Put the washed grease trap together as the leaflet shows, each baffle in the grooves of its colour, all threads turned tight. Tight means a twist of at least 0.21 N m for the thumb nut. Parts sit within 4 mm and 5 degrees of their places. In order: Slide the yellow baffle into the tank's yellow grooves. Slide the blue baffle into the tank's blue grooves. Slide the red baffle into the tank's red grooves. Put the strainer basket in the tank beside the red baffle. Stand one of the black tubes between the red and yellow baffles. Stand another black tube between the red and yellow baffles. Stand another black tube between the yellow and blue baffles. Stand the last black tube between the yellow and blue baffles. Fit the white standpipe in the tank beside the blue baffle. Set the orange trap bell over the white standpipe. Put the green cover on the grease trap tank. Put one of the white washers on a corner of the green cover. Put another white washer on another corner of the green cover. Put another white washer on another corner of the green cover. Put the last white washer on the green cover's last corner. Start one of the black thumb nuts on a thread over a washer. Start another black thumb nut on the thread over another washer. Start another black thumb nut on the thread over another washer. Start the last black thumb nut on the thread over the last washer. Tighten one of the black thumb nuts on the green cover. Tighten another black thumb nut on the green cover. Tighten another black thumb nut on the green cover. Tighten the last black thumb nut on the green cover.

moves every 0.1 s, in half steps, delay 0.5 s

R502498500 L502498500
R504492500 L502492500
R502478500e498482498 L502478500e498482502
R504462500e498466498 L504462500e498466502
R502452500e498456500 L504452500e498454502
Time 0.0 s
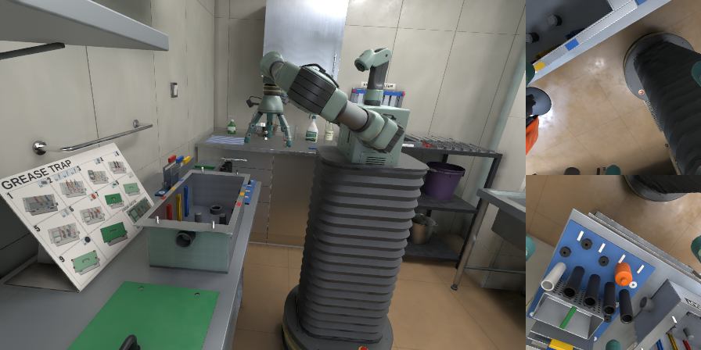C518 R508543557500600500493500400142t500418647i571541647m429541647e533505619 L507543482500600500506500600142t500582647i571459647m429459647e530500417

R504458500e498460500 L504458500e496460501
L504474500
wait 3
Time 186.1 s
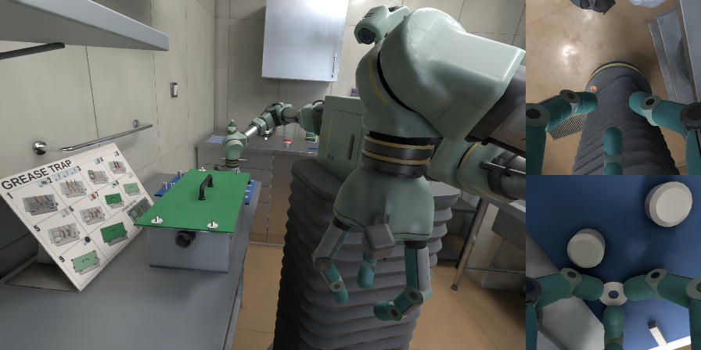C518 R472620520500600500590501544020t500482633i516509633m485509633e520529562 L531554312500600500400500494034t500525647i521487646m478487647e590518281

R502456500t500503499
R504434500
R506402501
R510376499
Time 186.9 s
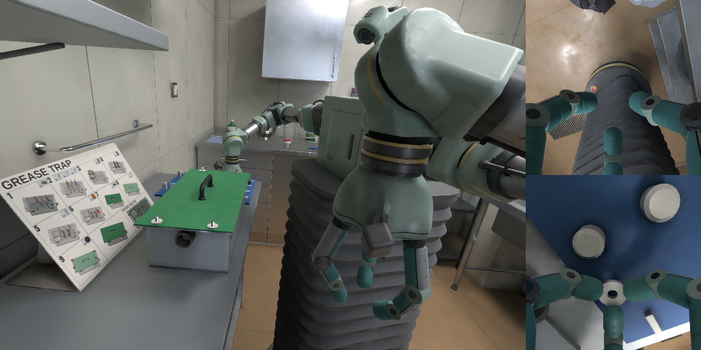C518 R472615520500600500590500544019t500482632i515509632m485509632e522528562 L531553312500600500400500494034t500525647i521487646m478487647e590518281

R527390429
R523410414e440480477 Le498502500
R520436418
R517458430
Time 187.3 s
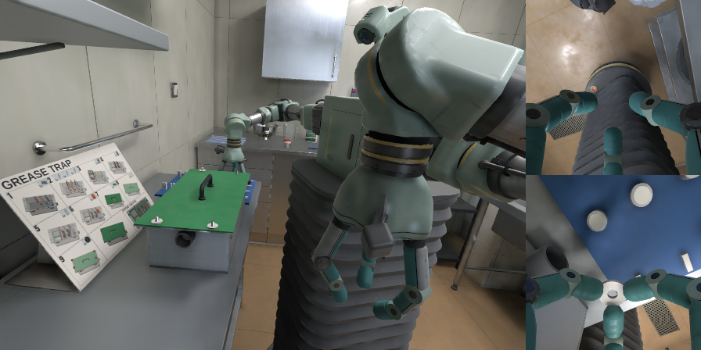C518 R474596519499600499590501544019t500482633i515509632m485509632e527524565 L531553312500600500400500494034t500525647i521487646m478487647e590518281

R514478455
Ri497496498
R505494493500498500500
hold
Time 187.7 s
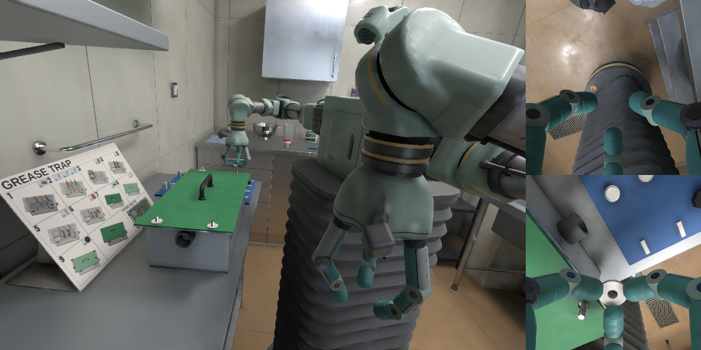C518 R478578510499600499590501545019t500482633i515509632m485509632e524522564 L531553312500600500400500494034t500525647i521487646m478487647e590518281

R502498500
hold
hold
hold
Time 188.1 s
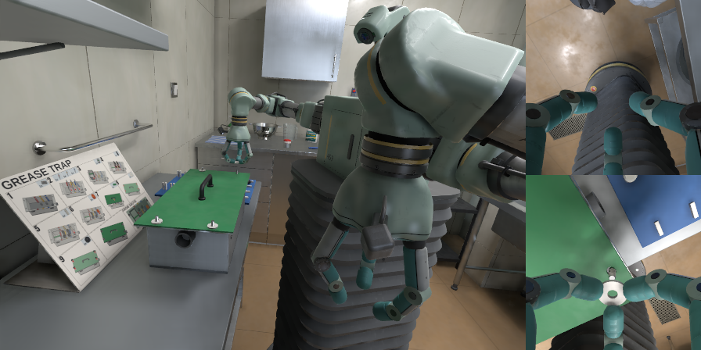C518 R480573501500600500590500544019t500482633i515509632m485509632e517520561 L531554312500600500400500494034t500525647i521487646m478487647e590518281

R504504500500500502500
R504512500
R504526500t500503498i496498497m503498498
R504536500500500502500
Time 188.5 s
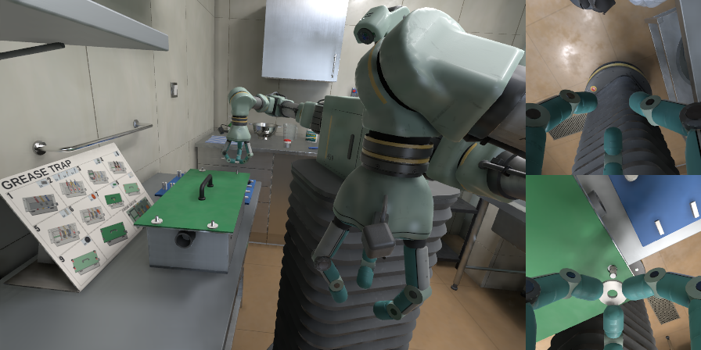C518 R480573501500600500589500545019t500482633i516508632m485509632e517520560 L531553312500600500400500494034t500525647i521487646m478487647e590518281

R502542500
R502542500
R502538500
R502532500
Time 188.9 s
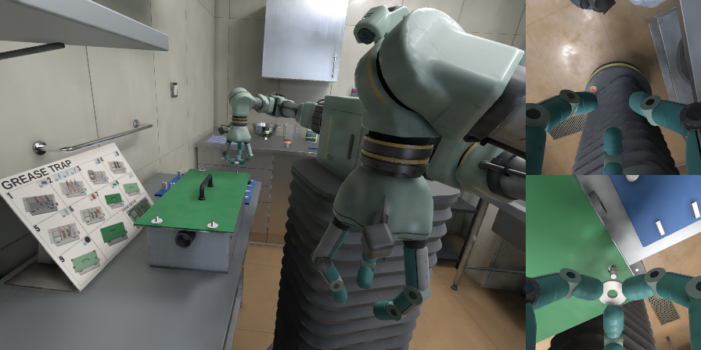C518 R480573501499600500589501545019t500482633i516508632m485509632e517520561 L531554312500600500400500494034t500525647i521487646m478487647e590518281

R504520500
hold
hold
R502500500
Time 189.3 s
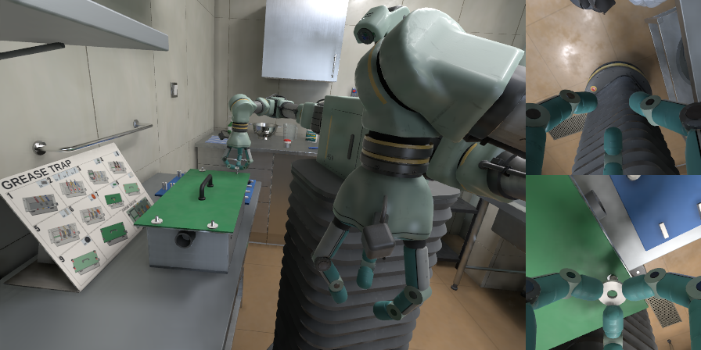C518 R480580501498600500589501545019t500482633i516508632m485508632e517522561 L531554312500600500400500494034t500525647i521487646m478487647e590518281

hold
hold
R502496500t500502499i497499499
R502494500t500501500i499500500m501499500
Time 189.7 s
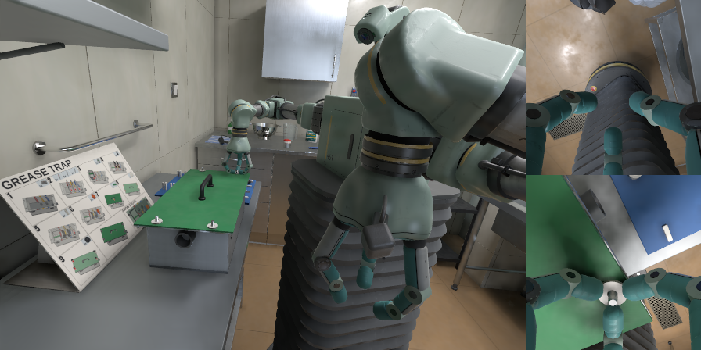C518 R480584501498600500589502545019t500482632i516508632m485508632e517523561 L531554312500600500400500494034t500525647i521487646m478487647e590518281

R502482500t500499500i501500500m499500500
R502468502t500497500i502501500m498501500
R503458506t500496500i504502500m497502500
R504456515t500493500i506504500m493504500
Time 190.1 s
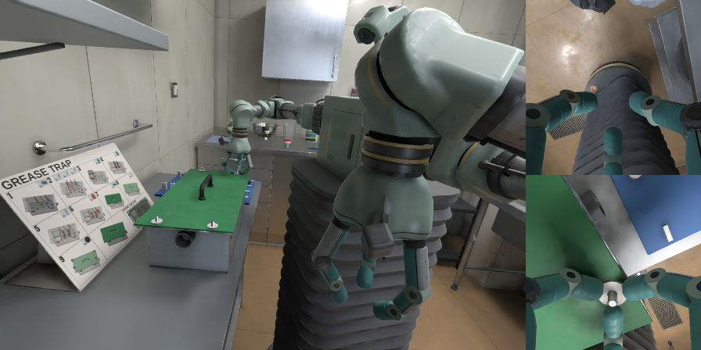C518 R480584501498600500589502545019t500482632i516508632m485508632e518523561 L531554312500600500400500494034t500525647i521487646m478487647e590518281

R505460525
R506466533
R506478529
Ri501501500m499501500
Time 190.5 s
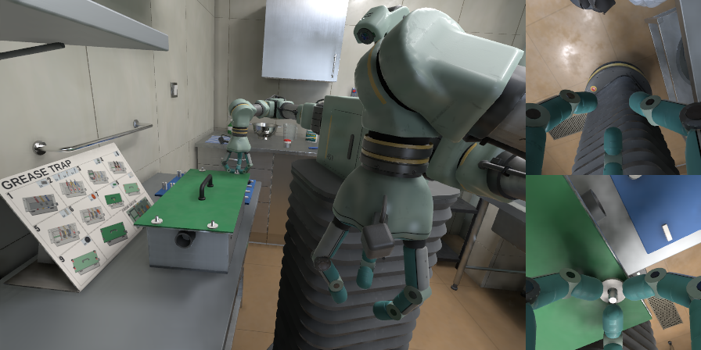C518 R480582501498600500589502545021t500481632i516508632m484509632e518522561 L531554312500600500400500494034t500525647i521487646m478487647e590518281

hold
hold
hold
Ri500500501
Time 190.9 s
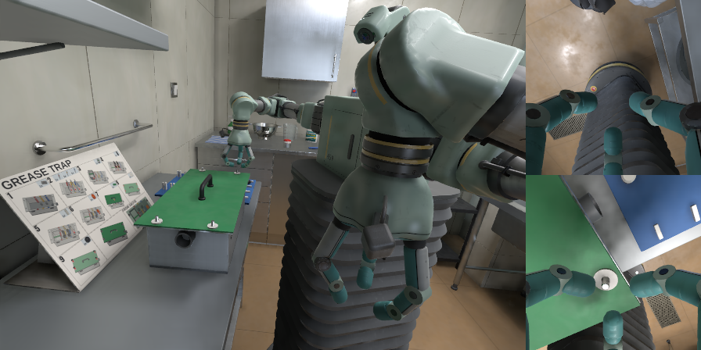C518 R480576503498600500589502545034t500474632i522512632m478512632e520521562 L531554312500600500400500494034t500525647i521487646m478487647e590518281

R502498500t500494506i506504506m494503506
Rt500477514i520512514m480512514
Rt500461515i533519515m467519515
Rt500454507i537522508m462522508
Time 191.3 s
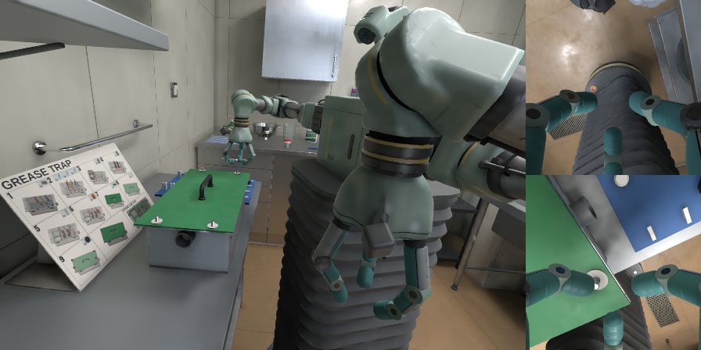C518 R481575506498600500589502545036t500474632i523513632m477513632e522521563 L531553312500600500400500494034t500525647i521487646m478487647e590518281

Rt500467501i526515502
Rt500482498i518510498m482510498
hold
hold
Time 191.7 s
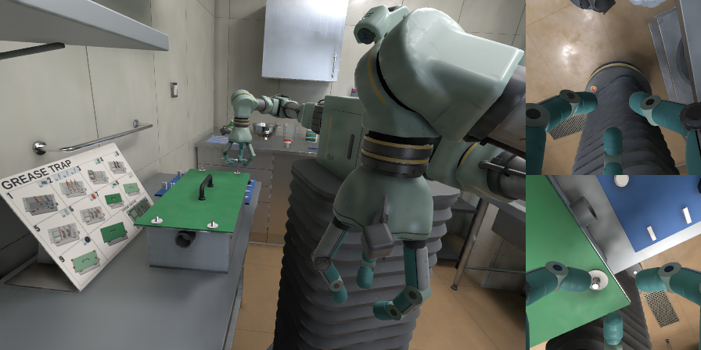C518 R481575506498600500589502545052t500466640i529517639m471517639e522521563 L531554312500600500400500494034t500525647i521487646m478487647e590518281

R503498506t500505500i497498500m504498500
R502498512t500515500i489494500m511494500
R505500523500498500500t500512500
R506502533500496500500t500509499i491495499m509495499
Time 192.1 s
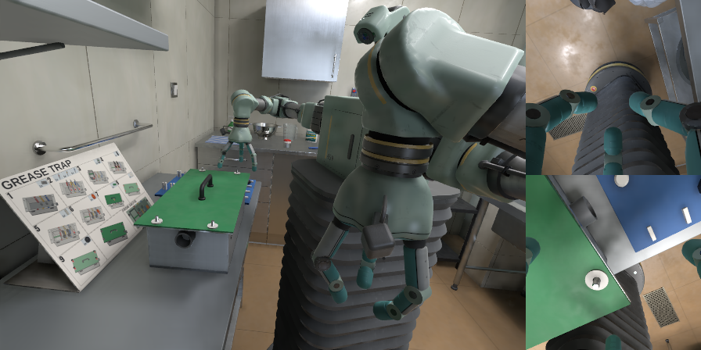C518 R481575506498600500589502545140t500420647i567538648m433538648e522521563 L531554312500600500400500494034t500525647i521487646m478487647e590518281

R507504543500494500500t500505499i491495499m509495499
R508508553500492500500t500504500i491495500m510494500
R509512560500490500500t500505500i490494500m511494500
R510518566500488500500t500506500i490494500m511494500
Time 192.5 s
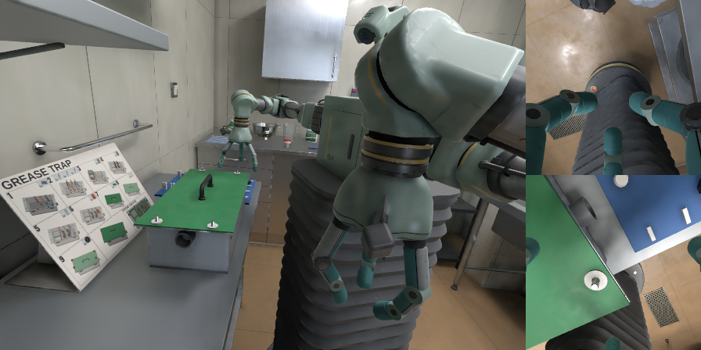C518 R481575506498600500589502545136t500425647i566538648m434538647e523521563 L531554312500600500400500494034t500525647i521487646m478487647e590518281

R510522570500486500500t500508500i490494500m510494500
R509524572502484500500t500508500i490494500m510494500e555510513
R509524572502482500500t500508500i490494500m510494500e553510509
R509522572502482500500t500508500i490494500m510494500e551510508
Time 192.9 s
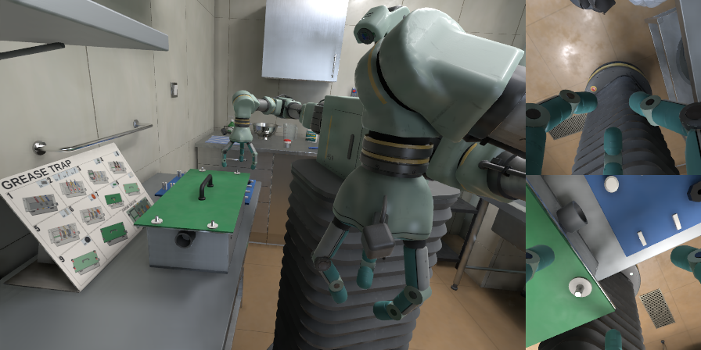C518 R481576512499600500588502548110t500435647i554531647m446531646e528522565 L531554312500600500400500494034t500525647i521487646m478487647e590518281

R509522572500482500500t500509500i489494500m510494500e550506506
R509522572500480500500t500511500i495498500m504498500e546504506
R509524572500480500500t500512500i495498500m504498500e542502505
R509526572500480500500t500512500e540500505
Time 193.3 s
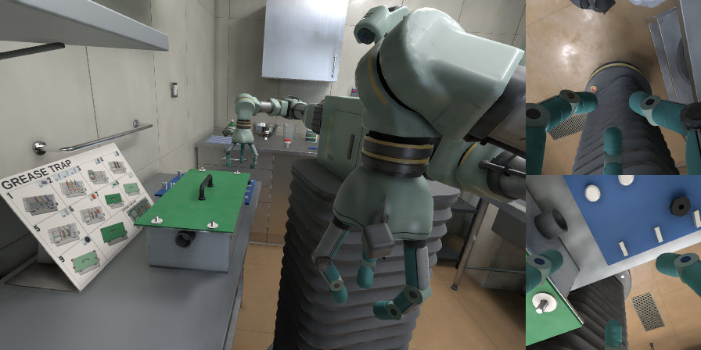C518 R483579522499600499584501553086t500444647i542524647m458524647e537523567 L531554312500600500400500494034t500525647i521487646m478487647e590518281

R510530570500480500500t500502499i495497499m505497499e534502502
R510532568502480500500t500504499i492495498m508495498
R510534566502480500500i498499500m501499500
R510538566502482500500t500506499i496498499m503498499
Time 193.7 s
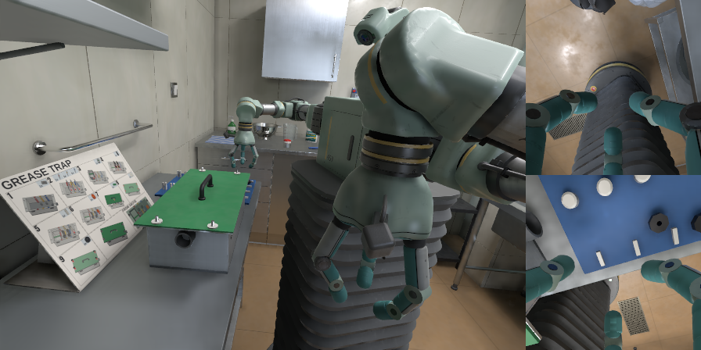C518 R484583533499600500579501561062t500455647i531518647m469518647e545524569 L531553312500600500400500494034t500525647i521487646m478487647e590519281

R510542564500482500500t500499501i503502501m497502501
R511544560500484500500t500501501i504502501m497502501
R511546558500484500500t500500501i504502501
R509548556500486500500
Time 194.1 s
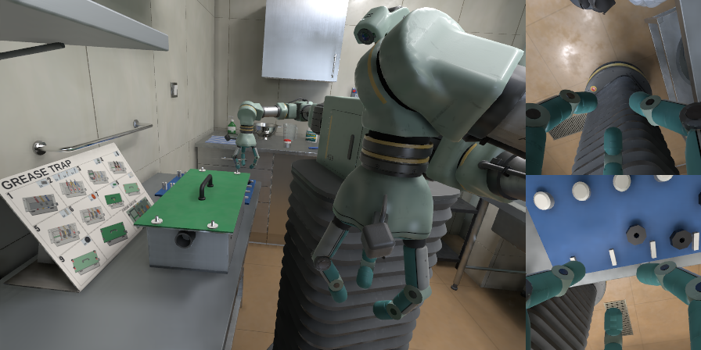C518 R485587543499600499572501570049t500463646i526515646m474515646e551524569 L531553312500600500400500494034t500525647i521487646m478487647e590518281

R509550554500488500500
R510550552500490500500e502512498
R510548546
R509544541502496500500
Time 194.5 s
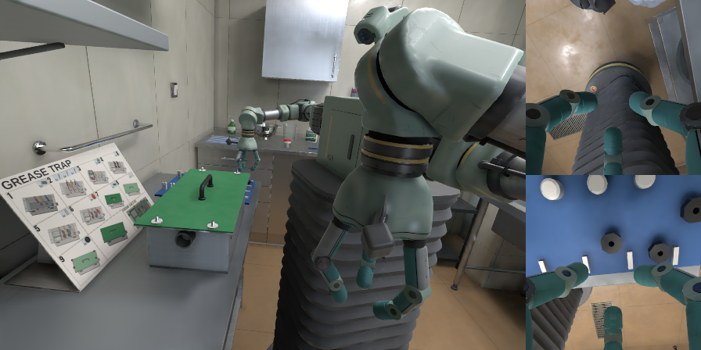C518 R486594553500600499565501576047t500466647i526515646m473515646e554524569 L531553312500600500400500494034t500525647i521487646m478487647e590518281

R508540533
R507532527
R506524519
R504516513
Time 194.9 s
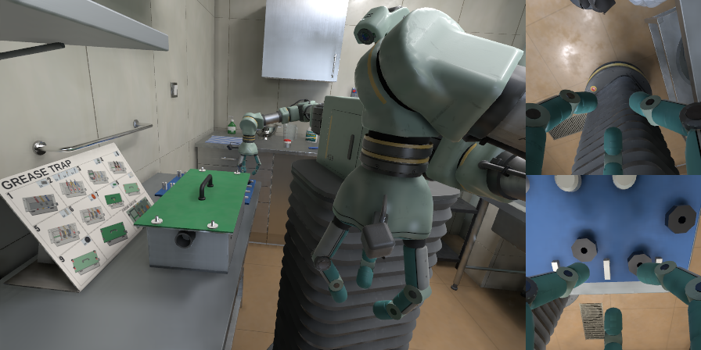C518 R487602561500600499559501581049t500467647i528516647m472516647e555524569 L531553312500600500400500494034t500525647i521487646m478487647e590518281

R503510506
hold
hold
hold
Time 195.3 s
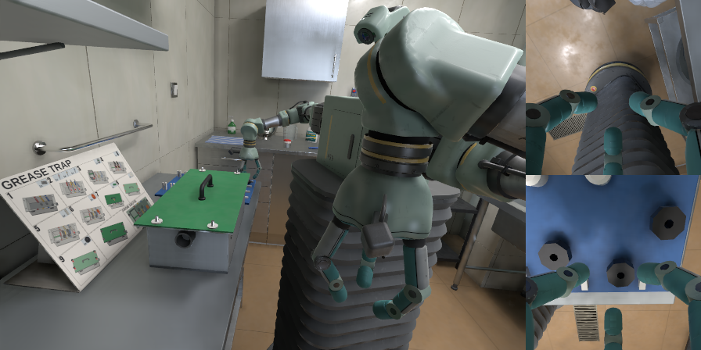C518 R488608567500600500558500582049t500467647i528516647m472516647e555526569 L531553312500600500400500494034t500525647i521487646m478487647e590518281

hold
R502516498t500505500i496497500m504497500
R502530498
R502532498t500505500i495497500m505497500
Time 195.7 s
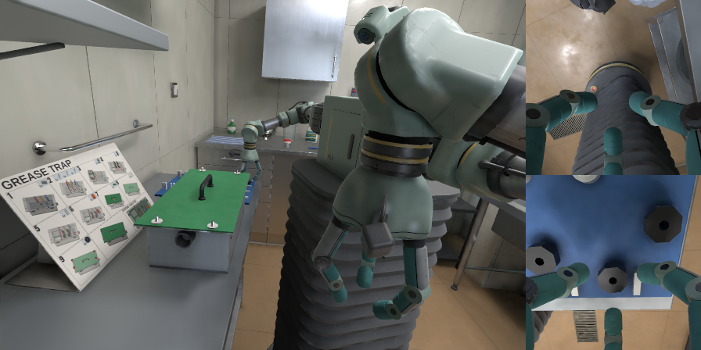C518 R489611569500600500558500582049t500467647i528516647m472516647e554526569 L531553312500600500400500494034t500525647i521487646m478487647e590518281

Rt500505500i495497500m505498500
Rt500505500i495498500m505498500
Rt500505500i495497500m505498500
R502498500t500505500i495497500m505497500
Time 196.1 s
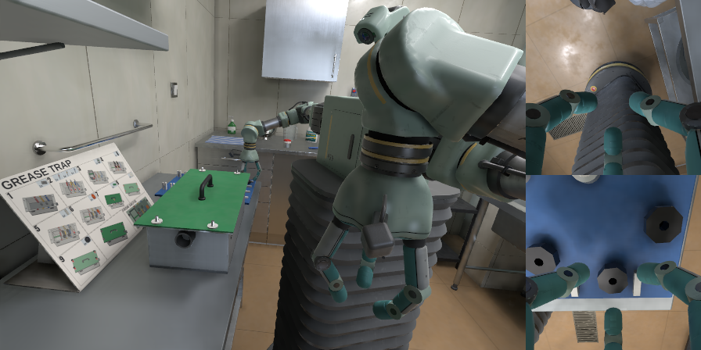C518 R489611569500600500558500582048t500468647i528516647m472516647e554526569 L531553312500600500400500494034t500525647i521487646m478487647e590518281

Rt500505500i495497500m505497500
Rt500501499i498499499m501499499
Rt500506497i492496496m507496496
Rt500511495i486492493m513492493
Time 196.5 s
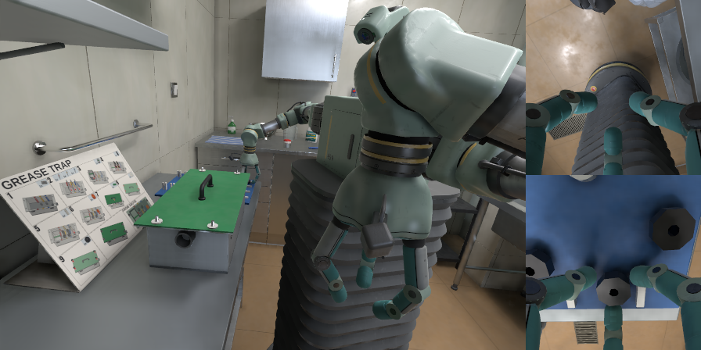C518 R489616569500600500558500582034t500475647i522512647m478513647e552526569 L531553312500600500400500494034t500525647i521487646m478487647e590518281

R502496500t500514494i483490491m517490491
R502482500500498502500
R502462498500494502500
R501436488500486500500
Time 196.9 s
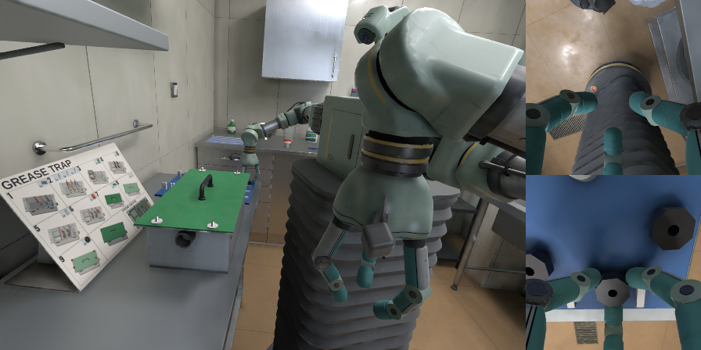C518 R489616569500600500558500582028t500478647i519511648m481511647e552526569 L531553312500600500400500494034t500525647i521487646m478487647e590518281

R499416476500478500500e522492501
R497404455500468500500
R493402441500458500500
R495410429500452500500
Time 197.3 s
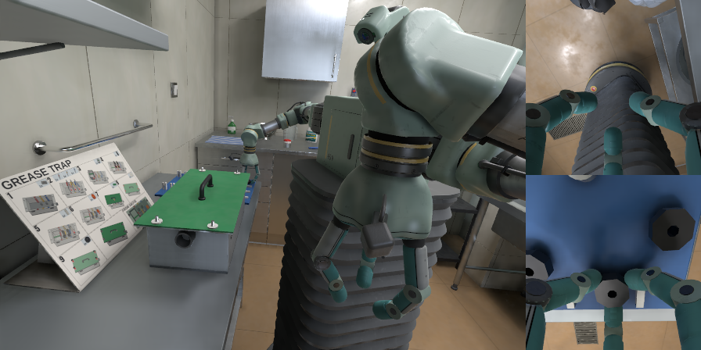C518 R489616569500600500558500582025t500479646i517510646m482510646e552526569 L531553312500600500400500494034t500525647i521487646m478487647e590518281

R494420421500450500500
R492432418500448500500
R490442416500448498500
R490450416500448498500
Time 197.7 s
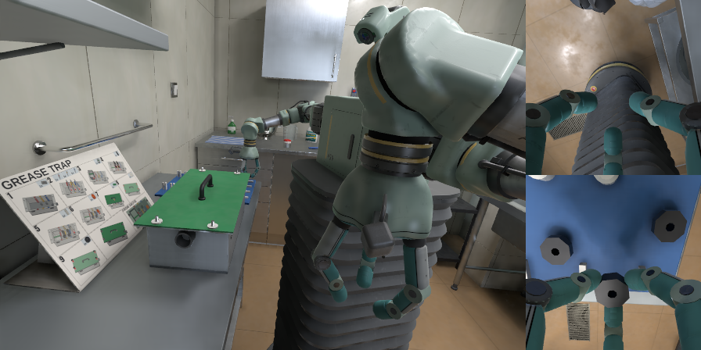C518 R488605566499600500550500587025t500479646i517510646m482510646e556525569 L531553312500600500400500494034t500525647i521487646m478487647e590518281

R490456416498448498500
R488460416498448500500e456504499
R488462416498448500500
R488462416500448500500
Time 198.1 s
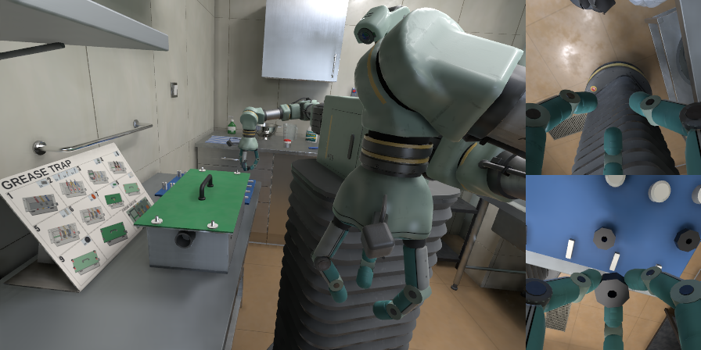C518 R487592555499600500526500596025t500479646i517510646m482510646e555522569 L531553312500600500400500494034t500525647i521487646m478487647e590518281

R490462414500448500500
R491462412500448500500
R491460408500448500500
R492456404500448500500
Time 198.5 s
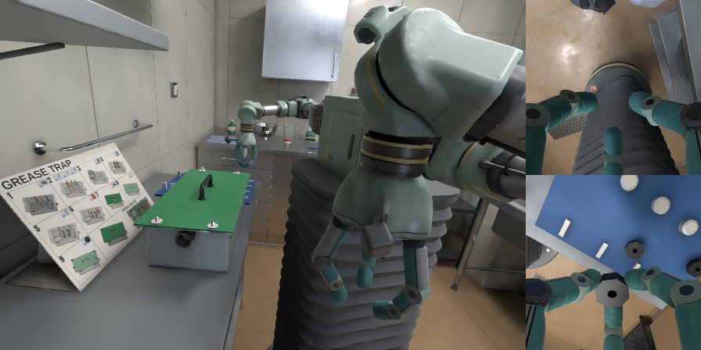C518 R485585542500600500499500600025t500479646i517510646m482510646e550521569 L531554312500600500400500494034t500525647i521487646m478487647e590518281

R492450400500448500500
R493446396498452500500
R493444396498456500500
R495452409498464500500
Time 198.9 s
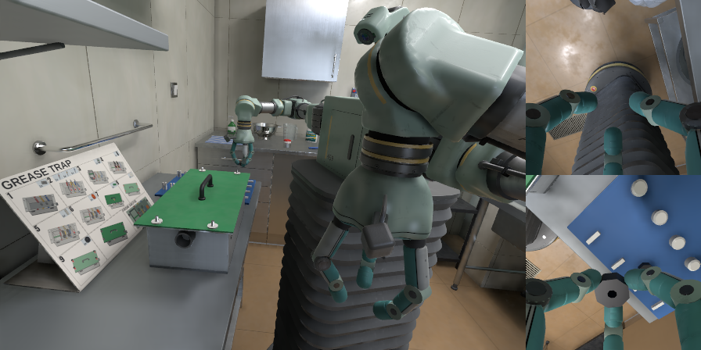C518 R483580529500600500472500596025t500479646i517510646m482510646e541522568 L531553312500600500400500494034t500525647i521487646m478487647e590518281

R495464427500474500500
R500478454
R501488476
hold
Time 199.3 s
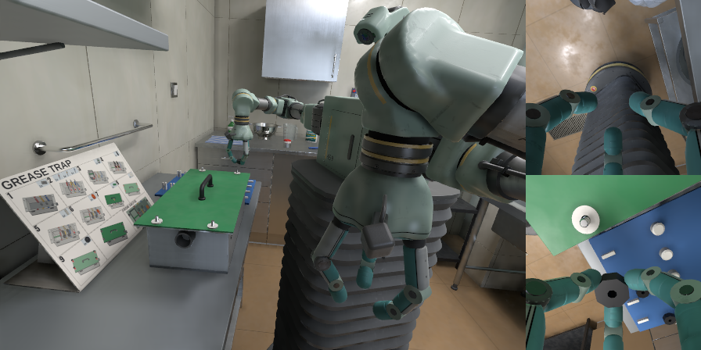C518 R481573514500600500447500585025t500479646i517510646m482510646e529522565 L531553312500600500400500494034t500525647i521487646m478487647e590518281

hold
hold
hold
R500504502
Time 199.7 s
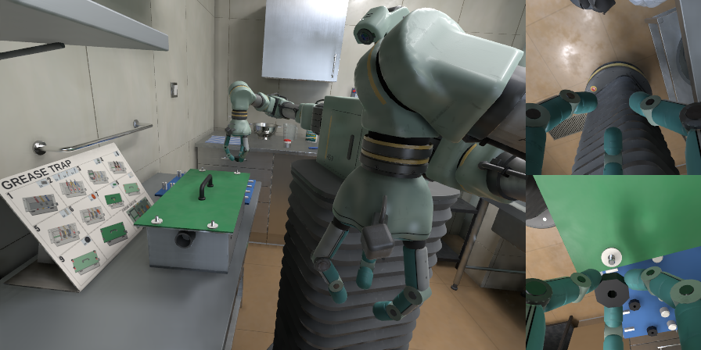C518 R480567502500600500434500575025t500479646i517510646m482510646e516521560 L531554312500600500400500494034t500525647i521487646m478487647e590518281

R500514502498500502500
R500528502
R502542502
R502548502
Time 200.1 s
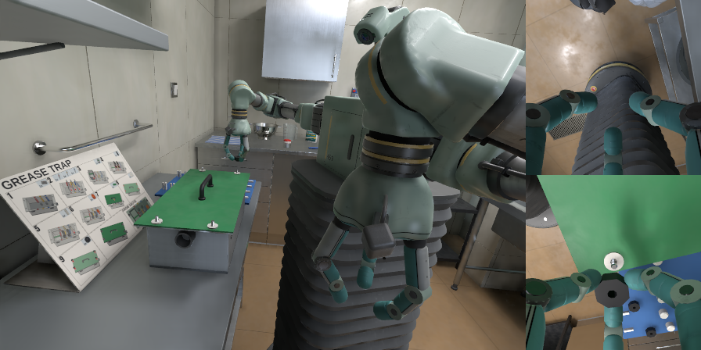C518 R480567500500600500433500575025t500479646i517510646m482510646e515521560 L531553312500600500400500494034t500525647i521487646m478487647e590518281

R502548502
R502542502
R502534500500502502500
R502520500500512502500
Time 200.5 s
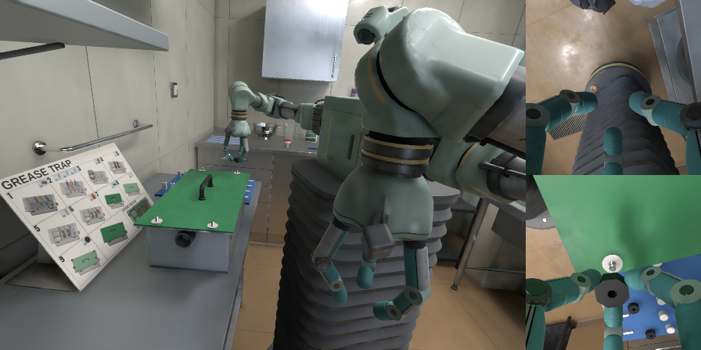C518 R479569501500600499433500575025t500479646i517510646m482510646e516522560 L531554312500600500400500494034t500525647i521487646m478487647e590518281

R502510500500532500500
R502502502500572500500
R502502502500614500500
R502502502500646500500
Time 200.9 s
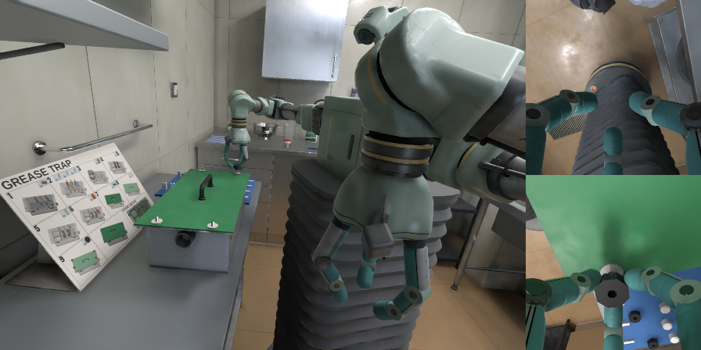C518 R479576501500600499433501575025t500479646i517510646m482510646e517523560 L531554312500600500400500494034t500525647i521487646m478487647e590518281

R502502502500662500500e494498499
R502502502500668500500m515490492
R502502502500670500500
R502502500500670500500
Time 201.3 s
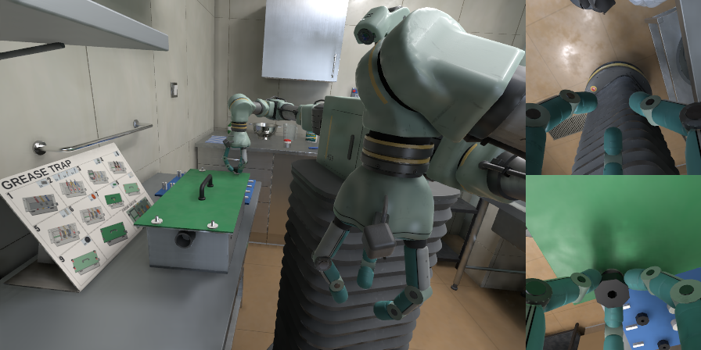C518 R479578501499600499444500583025t500479646i517510646m482511646e517524561 L532553312500600500400500494034t500525647i521487646m478487647e590518281

R502502500500672500500
R502502500500672500500
R502502500500672500500
R502502500500672500500
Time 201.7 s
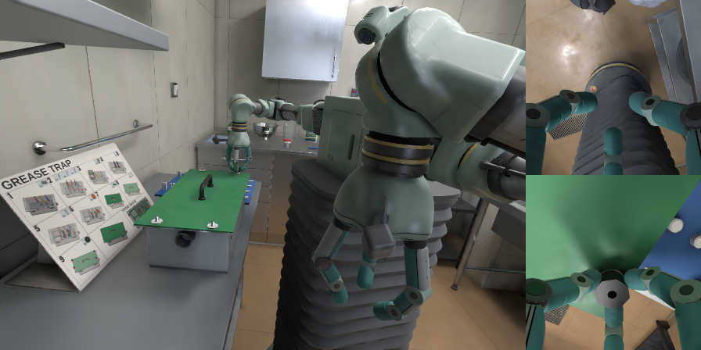C518 R479579501499600500518500598025t500479646i517510646m482511646e517524561 L531554312500600500400500494034t500525647i521487646m478487647e590518281

R502502500500672500500
R500502500500672500500
R500502500500670500500
R500502500500670500500
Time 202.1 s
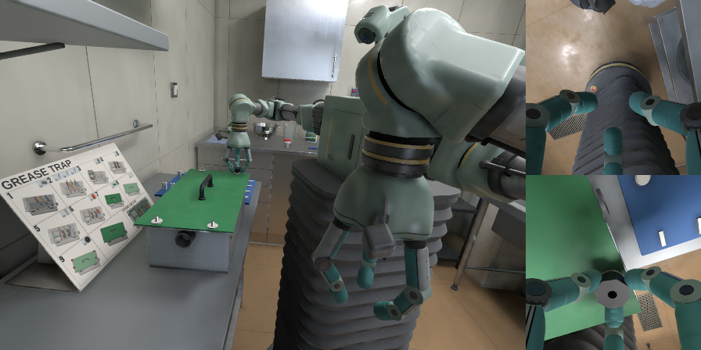C518 R480579501499600501587500548025t500480646i517510646m482511646e517525560 L531554312500600500400500494034t500525647i521487646m478487647e590518281

R500502500500670500500m514489492e496504500
R500502500500672500500
R500502500500672500500
R500502500500672500500
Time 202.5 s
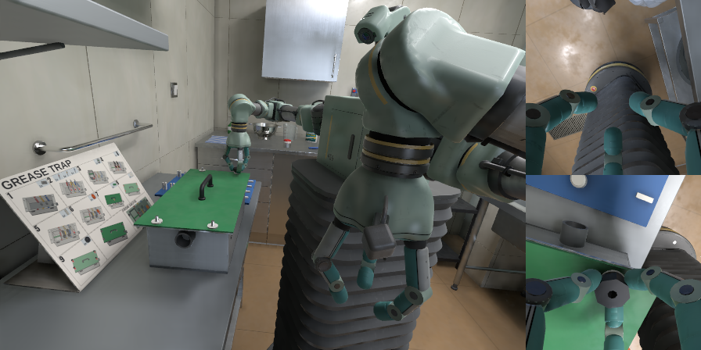C518 R480579501500600501593500463025t500480646i518510646m483511646e516526560 L531554312500600500400500494034t500525647i521487646m478487647e590518281

R500502502500664500500
R500502502500622500500
R500502502498574500500
hold
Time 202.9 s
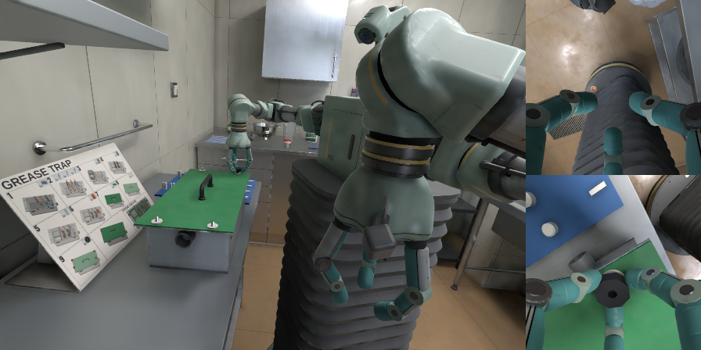C518 R480579501501600501530501405025t500479646i518510646m483511646e516527560 L532554312500600500400500494034t500525647i521487646m478487647e590518281

hold
hold
R502502502500502500500
hold
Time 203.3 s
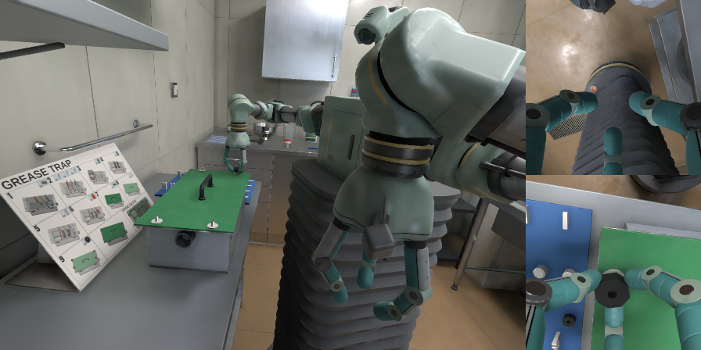C518 R480579501501600500450501414025t500479646i518510646m483511646e516528560 L531554312500600500400500494034t500525647i521487646m478487647e590518281

Rt500510496i487494494m510491495
R502500502t500503499i496498499m504497499
R502496502t500499500i501500500m499500500
R502484502t500498500i502501500m498501500
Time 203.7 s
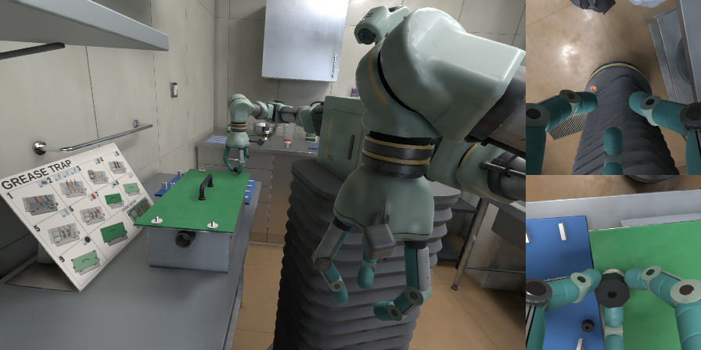C518 R480579501501600499438500422025t500479646i518510646m483510646e516528560 L531554312500600500400500494034t500525647i521487646m478487647e590518281

R502470502t500497500i503501500m497501500
R501458508500496500500t500496500i503502500m497502500
R502454516500494500500t500491500i509506499m492505500
R501456538500486500500t500492500i508505500
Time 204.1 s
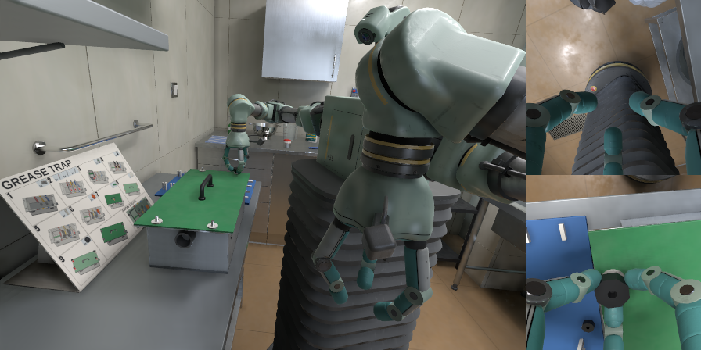C518 R480579501501600499437500422025t500479646i518510646m482511646e516528560 L531554312500600500400500494034t500525647i521487646m478487647e590518281

R500460563500478500500t500494500i506504500m494503500
R497472590500468500500i502501500
R497486608500460500500
R496504614500454500500
